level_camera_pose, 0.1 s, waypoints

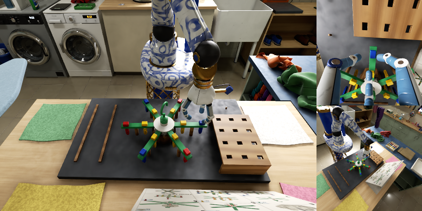R 147 496 466, 6 100 0, -47 3 -88, 47, tips 0 -30 147, 25 15 147, -30 17 147. Base. Camera 614, -1 69 73, 100 1 0
R537624366506600500453503412047t500500500i500500500m500500500 B500500500

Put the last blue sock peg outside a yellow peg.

R531615372506600501453503412064t500491500i509505500m495503500
